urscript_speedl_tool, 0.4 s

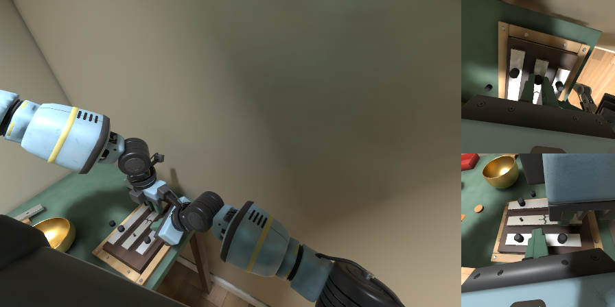R -213 515 295, -74 64 19, 24 0 97, 0. L -231 512 356, 0 100 0, 90 0 -44, 15. Base. Camera 1428, 0 64 77, 100 0 0

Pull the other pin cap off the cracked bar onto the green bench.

speedl(in_tool([0.000, 0.000, 0.000, 0.00, 0.00, 0.00]), a=5) # right
rq_move(255) # right
speedl(in_tool([0.000, 0.001, -0.028, 0.00, 0.00, 0.00]), a=5) # left
rq_move(255) # left
set_base([0.000, 0.000, 0.000])
